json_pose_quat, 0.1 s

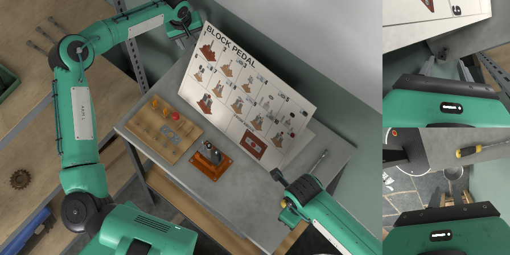R 425 -144 204, -1 1 -100, 100 0 -1, 29. L 704 470 96, 13 -15 -98, -80 56 -19, 60. Base. Camera -24 -319 1857, 26 31 -91, 65 -75 -7
{"right": {"position": [0.425, -0.144, 0.204], "rotation": [0.007, -0.706, -0.708, 0.001], "gripper": 0.029}, "left": {"position": [0.704, 0.470, 0.096], "rotation": [0.021, -0.457, 0.884, -0.096], "gripper": 0.060}, "base": [0.000, 0.000, 0.000]}

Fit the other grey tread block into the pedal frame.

{"right": {"position": [0.426, -0.144, 0.203]}, "left": {"position": [0.708, 0.466, 0.080]}}
